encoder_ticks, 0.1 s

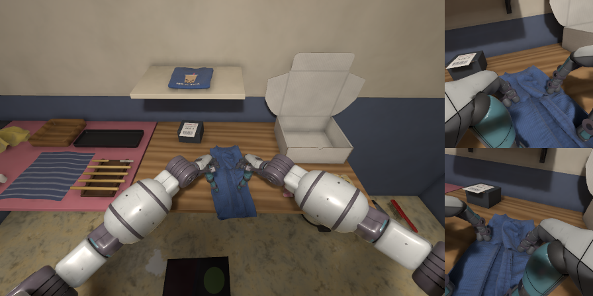R joints 51 39 -55 98 31 -47 62, 728 -81 806, 4 41 -91, 100 -1 4, 91, tips 24 7 156, 30 115 157, 6 121 154. L joints 42 27 -42 97 23 -55 53, 726 30 805, 6 -40 -91, -100 -3 -5, 104, tips 22 4 154, 30 -119 155, 6 -121 154. Torso joints 525. Base. Head 0 43. Camera 163 0 1505, 73 0 -68, 0 -100 0
2625,2488,1419,3157,2396,1513,2752,91,24,7,156,30,115,157,6,121,154,2524,2355,1573,3157,2312,1421,2654,104,22,4,154,30,-119,155,6,-121,154,525,0,0,2048,2047,2538

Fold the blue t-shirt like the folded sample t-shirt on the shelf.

2615,2491,1421,3167,2385,1511,2759,100,22,-1,154,30,119,155,6,120,155,2517,2359,1574,3168,2310,1414,2658,104,22,5,153,30,-120,155,6,-120,155,524,0,0,2048,2046,2538
